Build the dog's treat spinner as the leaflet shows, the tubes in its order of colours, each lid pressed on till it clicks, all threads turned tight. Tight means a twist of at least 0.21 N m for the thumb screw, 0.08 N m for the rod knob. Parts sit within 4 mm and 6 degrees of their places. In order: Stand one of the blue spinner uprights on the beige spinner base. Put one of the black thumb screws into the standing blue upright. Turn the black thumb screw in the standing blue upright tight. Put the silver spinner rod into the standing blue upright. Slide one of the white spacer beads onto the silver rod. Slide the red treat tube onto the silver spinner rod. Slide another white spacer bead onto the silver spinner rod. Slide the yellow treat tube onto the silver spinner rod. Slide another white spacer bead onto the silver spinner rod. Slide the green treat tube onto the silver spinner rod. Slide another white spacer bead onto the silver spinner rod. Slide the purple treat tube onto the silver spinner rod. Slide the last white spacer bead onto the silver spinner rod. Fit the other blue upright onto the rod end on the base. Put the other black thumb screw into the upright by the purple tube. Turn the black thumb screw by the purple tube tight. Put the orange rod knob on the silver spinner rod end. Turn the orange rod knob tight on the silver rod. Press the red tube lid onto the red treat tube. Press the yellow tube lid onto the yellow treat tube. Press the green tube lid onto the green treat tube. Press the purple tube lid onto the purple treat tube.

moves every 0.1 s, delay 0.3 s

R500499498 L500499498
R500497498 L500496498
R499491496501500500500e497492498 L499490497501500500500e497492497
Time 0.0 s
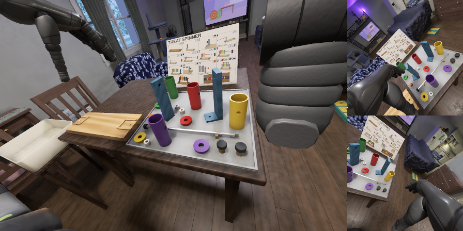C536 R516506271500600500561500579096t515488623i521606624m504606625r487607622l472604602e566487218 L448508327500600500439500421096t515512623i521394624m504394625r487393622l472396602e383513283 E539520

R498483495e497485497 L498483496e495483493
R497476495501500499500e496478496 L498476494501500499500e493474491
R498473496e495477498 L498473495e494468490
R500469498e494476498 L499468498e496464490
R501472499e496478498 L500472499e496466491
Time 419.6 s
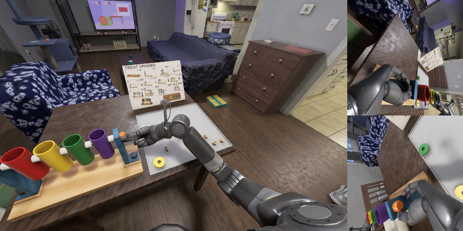C541 R457598329407500462476579557040t513518624i524573626m506573625r490540566l479539559e562623295 L369594293593500537530443424016t515469624i524438625m507437625r490457556l478458551e372573189 E479537

R505473492503501501500t505509500
R508483484503500501500t502505500 Lt502480493
R508503484503500501500t499500500 Lt503478492i498512496m500508497
R508514482502500502500 Lt502482494i498510497m500506498
R507516483502500502500m499496499 Lt502479492i498511496m499507497
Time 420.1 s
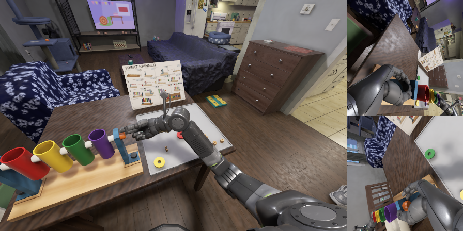C542 R456590330407500463476575561037t516521625i524573626m507573625r490540566l479539559e559620299 L369594293593500537530443424016t515469624i524438625m507437625r490457556l478458551e372573189 E479537

R502518498503499501500m499496499 Lt502476491i497513495m499508497
R495520513503499501500m500499500 Lt503474490i497514495m499510496
R493509519503500501500 Lt503478492i498513496m500508497
R494495515503500502500m500501500 Lt502482494i499510497m500506498
R496488514 Lt502481493i498511496
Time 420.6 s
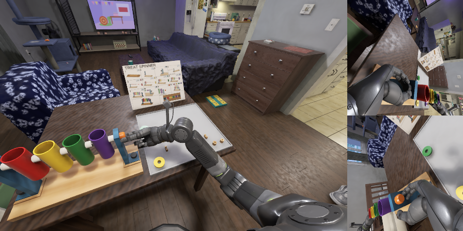C541 R458597326407500462474571565037t515521625i524574626m506573625r490540566l479539559e564624292 L369594293593500537530443424016t515468624i523438625m506437625r490457556l478458551e372573189 E479537

R496488514502501501500t504503500 Li498511496m500507498
R501481503503501501500t506506500
R506475489503501501500t506508499
R509486482503500501500
R508505484503500501500t499500500 Lt502477492i498512496m500507497
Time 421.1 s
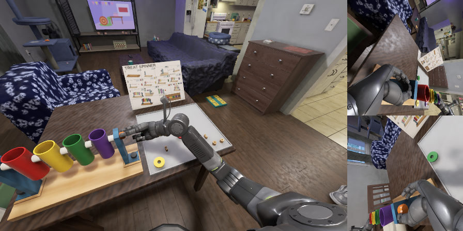C541 R455595333407500462472568568043t512515625i524573626m506573625r490540566l479539559e561622295 L369594293593500537530443424016t516468624i523438625m506437625r490457556l478458551e372573189 E479537

R507517485503499502500 Lt502479493i498511496m500506497
R506519485502499502500m499495499 Lt501480493m500506498
R500518500503500501500m500496499 Lt501478492i498512496m500507497
R494518515503500501500m500499500
R493505521503500501500
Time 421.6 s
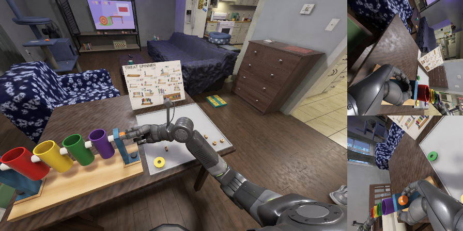C542 R458594326407500463471563572040t515521624i525576626m506575625r490540566l479539559e564624292 L369594293593500537530443424016t516469624i523438625m506437625r490457556l478458551e372573189 E479537

R495493515502500501500
R496486512503500501500 Lt501477491i499513495m500508497
R497486512503501502500t505503500
R502480501503501502500t507505500
R508475487502501502500t508507500 Lt501475490i498514495m500509496
